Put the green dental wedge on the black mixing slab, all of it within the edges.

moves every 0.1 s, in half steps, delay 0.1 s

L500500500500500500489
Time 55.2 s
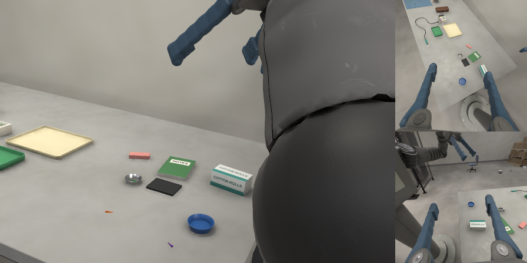C521 R554544457457528414410489542124e630591492 L504528393460571558583502555124e518526285

L493508511500494500500
L482518529500484500477
L468536555500474500500
L459552577500464500482
L457562584500460500500
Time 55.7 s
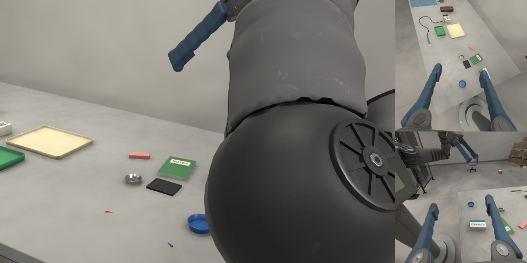C521 R554544457457528414410489542124e630591492 L500533400454571553576502565090e510530297

L462566582501460502500
L466564575501464502500e457500599
L469564570501466502488e469464578
L470566567500468500500e475428563
L469570565502468499500e481404561
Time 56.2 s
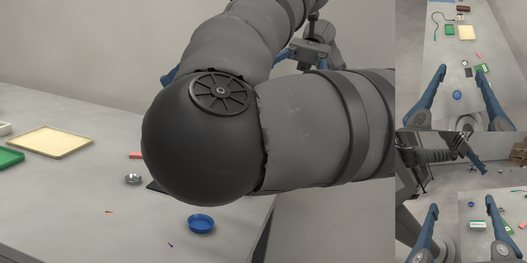C521 R554544457457528414410489542124e630591492 L493545414442571541559502581078e501530315

L469574565502468499489e485398573
L465588571502464499500e488396601
L461602577500458500489e491408634
L455618581500452500500e498432661
L452628582503448501500e504470674
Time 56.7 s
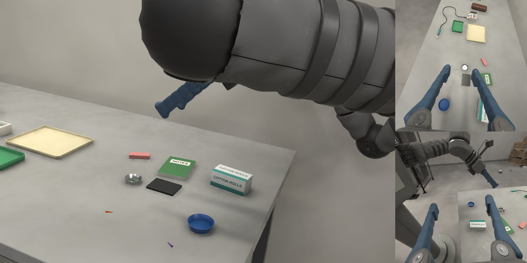C521 R554544457457528414410489542124e630591492 L485565431433571523533501594056e497508340

L452638575503446501500e514494679
L450642570502444499500e526510677
L451636555502444499500e536516663
L453622537502448499500e538528637
L460600520502456499500e530540600
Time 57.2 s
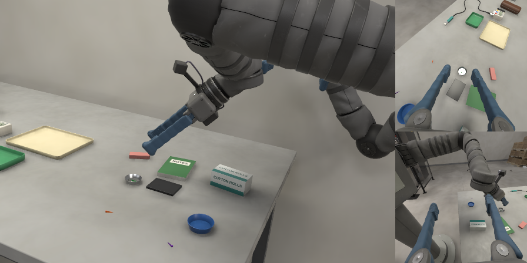C521 R554544457457528414410489542124e630591492 L475592444429570496495501600056e502509374

L469578508502464499500
L480552503502476499500
hold
hold
hold
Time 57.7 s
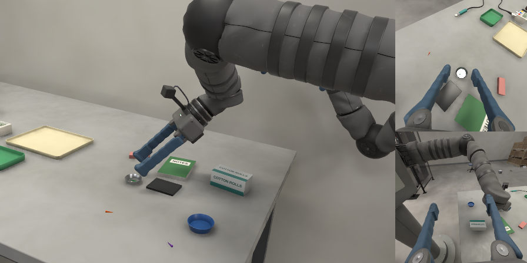C521 R554544457457528414410489542124e630591492 L471602445431570484478500598056e505515383

hold
L490516501
L477532501
L473542501
L475542502
L484532501
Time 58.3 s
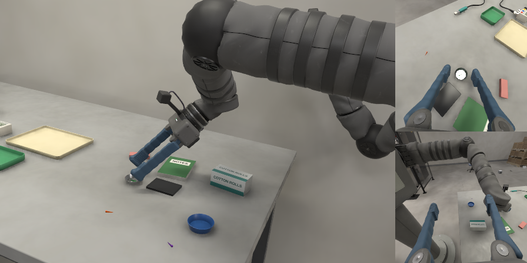C521 R554544457457528414410489542124e630591492 L467607445431571484478500598056e505520384

L490522501
L496512501
L498506501
hold
L500500500500500500478
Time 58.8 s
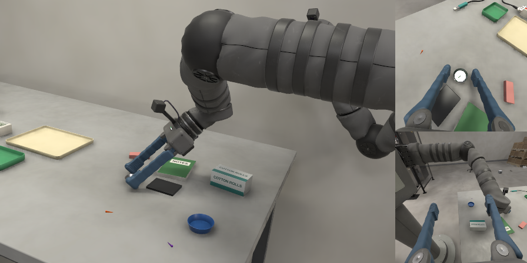C521 R554544457457528414410489542124e630591492 L466611445431571484478500598056e505522384

L500500500
hold
hold
hold
L500500500500500500492
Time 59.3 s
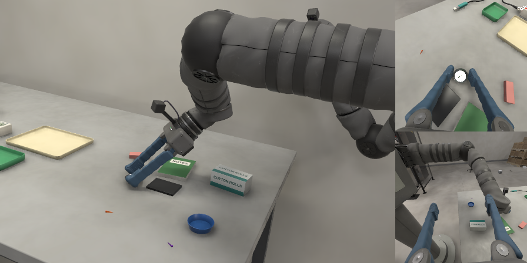C521 R554544457457528414410489542124e630591492 L466611445431571484478500598039e505522384

hold
hold
L508490499502500499500
L516480499504498494500
L535472499509494489500
L550472498514488478500
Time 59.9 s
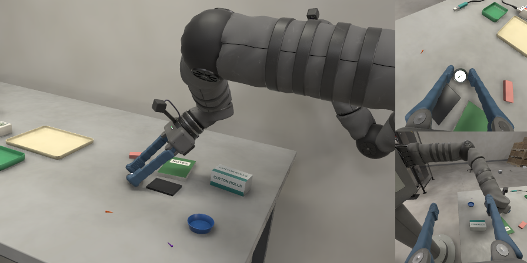C521 R554544457457528414410489542124e630591492 L467609445432572485478499598039e504520382

L564478495521482468500
L568484496526478459500
L564490495530476456500
L558496497531476454500
L550500498533476453500
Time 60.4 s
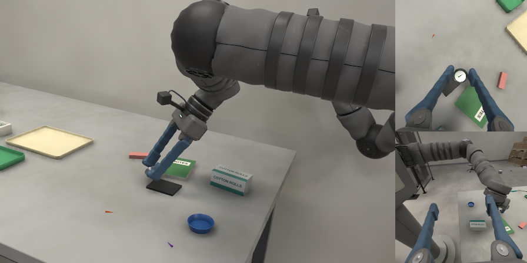C521 R554544457457528414410489542124e630591492 L480605445452587491464490593039e500520372

L542502499533476453500
L533504497531478456500
L525504498527482461500
L515504499519488475500
hold
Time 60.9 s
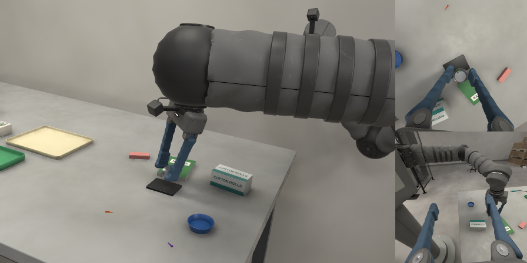C521 R554544457457528414410489542124e630591492 L488606444481598505447485583039e497528358

L503500501503498495500
hold
hold
hold
L499502498507494489500
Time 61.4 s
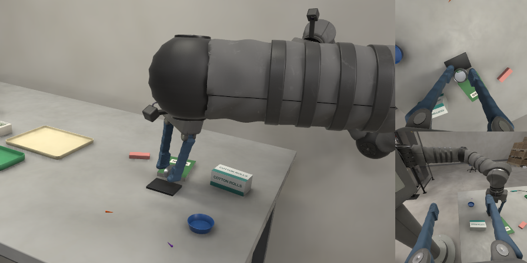C521 R554544457457528414410489542124e630591492 L488606444485599508445485582039e497528357

L501502497516490478500
L501506496526484464500
L501506496532480457500
L498508494536478452500
L497510492538478451500
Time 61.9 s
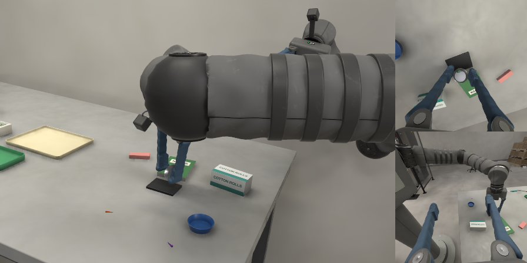C521 R554544457457528414410489542124e630591492 L489607444502598520435486574039e497536347

L499510492538478451500
L499510492538478451500
L499508492540480450500
L498506494541482452500
L497504497542484454500
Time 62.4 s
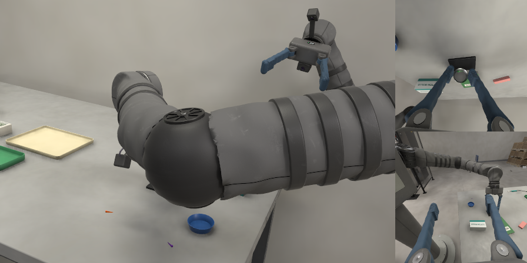C521 R554544457457528414410489542124e630591492 L489608442529583547421493561039e501548333

L500500500539488459500
L500500500533492468500
L500498500528494476500
L501498502518496485500
hold
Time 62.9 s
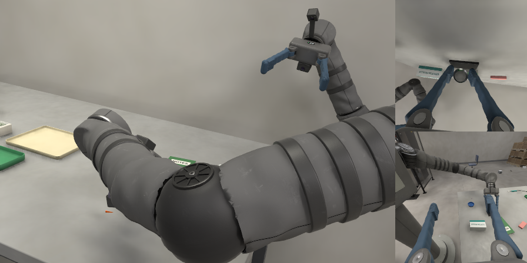C521 R554544457457528414410489542124e630591492 L488609442543560567416500554039e505558328

hold
hold
hold
hold
hold
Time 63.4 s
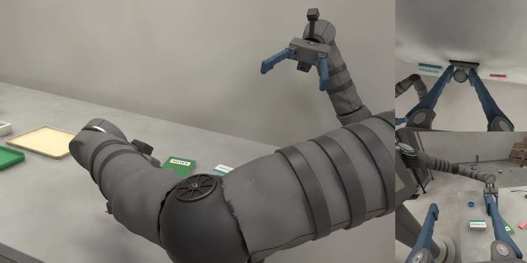C521 R554544457457528414410489542124e630591492 L489608442544557569415500553039e505558328

hold
L500496500493506511500
L497490499484510522500
L494484500474514536500
L489482499467518547500
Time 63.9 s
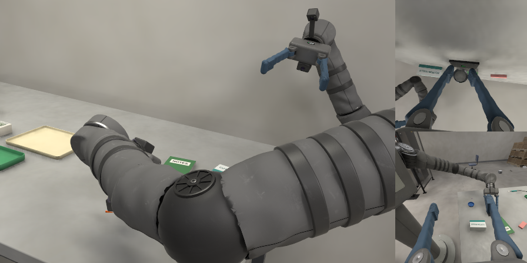C521 R554544457457528414410489542124e630591492 L488608442542563565417497556039e503554329

L483484499462522555500
L477486499457524561500
L469488502454524564500
L465488503453524567500
L461490505453526567500
